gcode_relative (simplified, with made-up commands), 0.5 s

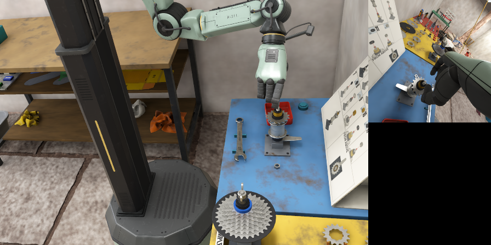R 539 -258 996, -1 -4 -100, -16 -99 4, 20, tips 22 29 128, 23 84 130, 7 52 90, -13 49 80. Base. Camera 490 -1179 1679, -20 76 -62, 98 14 -14

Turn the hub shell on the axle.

G91 G1 X0.0 Y0.0 Z0.0 A0.0 B0.0 C0.0 S80.1
M100 (thumb) 1.9 -36.1 21.2
M100 (index) 3.3 37.5 19.3
M100 (middle) -0.9 42.7 58.0
